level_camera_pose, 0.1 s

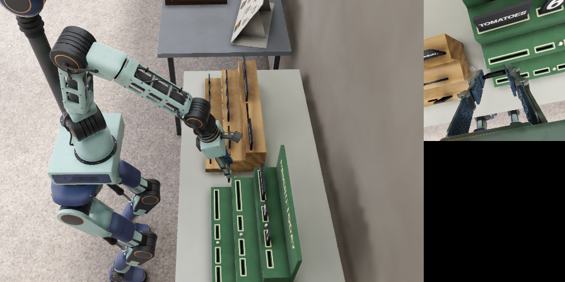R 42 1091 741, 33 95 1, 2 1 -100, 43. Base. Camera 1310, -1 79 61, 100 1 0
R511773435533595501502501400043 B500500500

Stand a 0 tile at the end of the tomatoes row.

R515768424533594501502500400037
